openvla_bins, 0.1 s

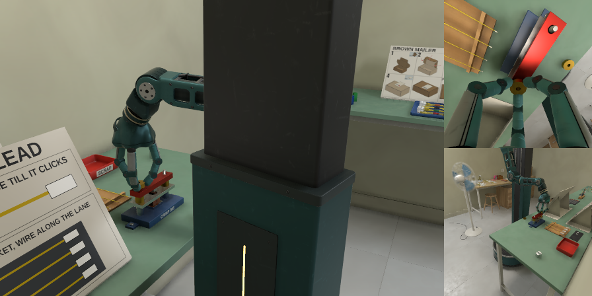R -196 79 993, 2 95 32, 87 14 -48, 23, tips 0 -20 152, 17 10 152, -18 10 152. Base. Camera 514, 1 -94 -34

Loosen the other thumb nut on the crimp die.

128 127 129 128 128 128 17 128 123 130 132 131 131 124 131 131 128 128 128
